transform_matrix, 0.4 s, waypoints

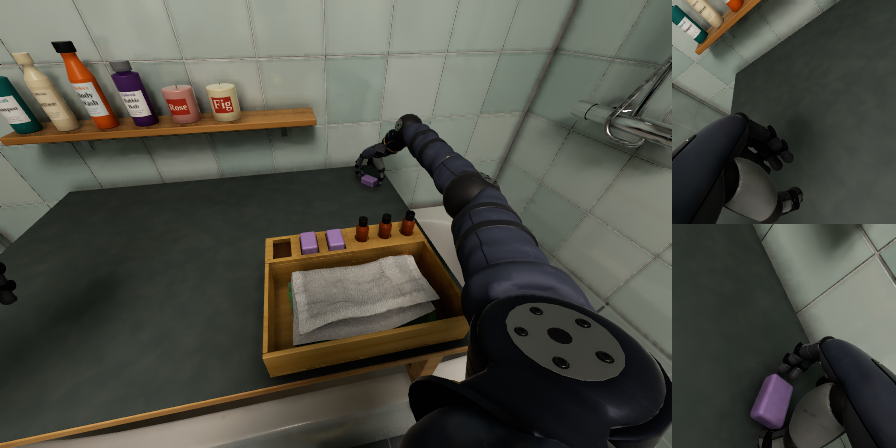R 640 -628 27, 4 -8 -100, 99 16 3, 65, tips 15 7 125, 24 87 126, 6 87 125, -10 40 66, -21 39 59. L 502 163 192, 0 1 -100, -97 23 1, 26, tips 14 -26 124, 21 -68 125, 4 -68 125, -13 -68 122, -28 -70 109. Base. Head -39 40. Camera 116 -54 465, 59 -48 -64, -63 -78 0
right matrix: -0.157 0.987 0.040 0.640 0.983 0.160 -0.084 -0.628 -0.090 0.026 -0.996 0.027; gripper: 0.065; thumb: 0.015 0.007 0.125; index: 0.024 0.087 0.126; middle: 0.006 0.087 0.125; ring: -0.010 0.040 0.066; little: -0.021 0.039 0.059
left matrix: -0.232 -0.973 -0.003 0.502 -0.973 0.232 0.008 0.163 -0.007 0.005 -1.000 0.192; gripper: 0.026; thumb: 0.014 -0.026 0.124; index: 0.021 -0.068 0.125; middle: 0.004 -0.068 0.125; ring: -0.013 -0.068 0.122; little: -0.028 -0.070 0.109
base: 0.000 0.000 0.000
head: -0.681 0.701

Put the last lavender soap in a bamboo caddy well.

right matrix: -0.153 0.987 0.040 0.641 0.985 0.155 -0.080 -0.628 -0.085 0.027 -0.996 0.021; thumb: 0.015 0.006 0.125; index: 0.023 0.086 0.126; middle: 0.007 0.087 0.125; little: -0.021 0.040 0.059
left matrix: -0.216 -0.976 -0.002 0.501 -0.976 0.216 0.007 0.163 -0.006 0.004 -1.000 0.192; gripper: 0.027; thumb: 0.015 -0.027 0.124; index: 0.021 -0.067 0.125; middle: 0.004 -0.067 0.125; ring: -0.013 -0.067 0.122; little: -0.027 -0.070 0.109
base: 0.000 0.000 0.001
